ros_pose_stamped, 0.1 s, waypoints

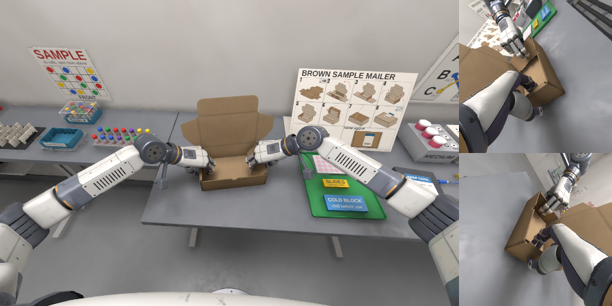R 548 -79 43, 25 14 -96, -11 99 11, 30, tips 15 26 124, 23 72 125, 6 70 124, -10 40 63, -22 39 57. L 513 126 38, 21 -6 -98, -25 96 -11, 29, tips 15 -24 125, 24 -69 125, 7 -69 125, -10 -39 65, -22 -39 60. Base. Head 3 50. Camera 125 4 618, 64 4 -77, 6 -100 0
right_pose: {position: {x: 0.5482, y: -0.0795, z: 0.0435}, orientation: {x: -0.047, y: 0.988, z: 0.064, w: 0.132}}
right_gripper: {position: 0.0303}
right_thumb: {thumb_x: 0.0147, thumb_y: 0.0257, thumb_z: 0.1237}
right_index: {index_x: 0.0232, index_y: 0.0716, index_z: 0.1250}
right_middle: {middle_x: 0.0063, middle_y: 0.0703, middle_z: 0.1244}
right_ring: {ring_x: -0.0098, ring_y: 0.0405, ring_z: 0.0632}
right_little: {little_x: -0.0217, little_y: 0.0394, little_z: 0.0572}
left_pose: {position: {x: 0.5132, y: 0.1262, z: 0.0375}, orientation: {x: -0.131, y: 0.985, z: -0.043, w: 0.100}}
left_gripper: {position: 0.0293}
left_thumb: {thumb_x: 0.0150, thumb_y: -0.0245, thumb_z: 0.1246}
left_index: {index_x: 0.0238, index_y: -0.0689, index_z: 0.1252}
left_middle: {middle_x: 0.0068, middle_y: -0.0685, middle_z: 0.1252}
left_ring: {ring_x: -0.0101, ring_y: -0.0393, ring_z: 0.0652}
left_little: {little_x: -0.0216, little_y: -0.0387, little_z: 0.0600}
base: {forward: 0.0000, left: 0.0000, turn_left: 0.000}
head: {pan: 0.061, tilt: 0.878}

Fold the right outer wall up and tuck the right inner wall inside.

right_pose: {position: {x: 0.5502, y: -0.0794, z: 0.0375}, orientation: {x: -0.062, y: 0.985, z: -0.043, w: 0.158}}
right_gripper: {position: 0.0095}
right_thumb: {thumb_x: 0.0154, thumb_y: 0.0347, thumb_z: 0.1215}
right_index: {index_x: 0.0232, index_y: 0.0667, index_z: 0.1240}
right_middle: {middle_x: 0.0063, middle_y: 0.0663, middle_z: 0.1234}
right_ring: {ring_x: -0.0098, ring_y: 0.0410, ring_z: 0.0626}
right_little: {little_x: -0.0209, little_y: 0.0404, little_z: 0.0560}
left_pose: {position: {x: 0.5098, y: 0.1287, z: 0.0261}, orientation: {x: -0.129, y: 0.987, z: -0.043, w: 0.091}}
left_gripper: {position: 0.0290}
left_thumb: {thumb_x: 0.0151, thumb_y: -0.0239, thumb_z: 0.1237}
left_index: {index_x: 0.0238, index_y: -0.0690, index_z: 0.1252}
left_middle: {middle_x: 0.0068, middle_y: -0.0674, middle_z: 0.1245}
left_ring: {ring_x: -0.0101, ring_y: -0.0404, ring_z: 0.0693}
left_little: {little_x: -0.0212, little_y: -0.0392, little_z: 0.0596}
base: {forward: 0.0000, left: -0.0005, turn_left: 0.000}
head: {pan: 0.064, tilt: 0.877}
